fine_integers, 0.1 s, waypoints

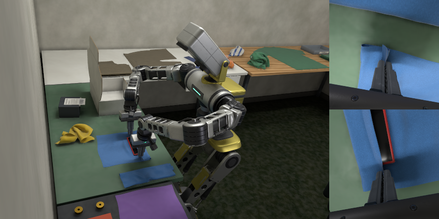R 400 -126 28, 0 18 -98, 100 -1 0, 2. L 403 61 28, 0 -18 -98, 100 -1 0, 2. Base. Camera 790 1038 895, -38 -78 -50, -92 38 11
39958,-12627,2755,-21417,-21175,-1896,177,40334,6102,2781,21374,21190,-1908,177,0,0,0

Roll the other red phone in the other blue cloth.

40109,-12629,2421,-21406,-21205,-1860,283,40476,6111,2463,21326,21303,-1855,283,0,1,-4
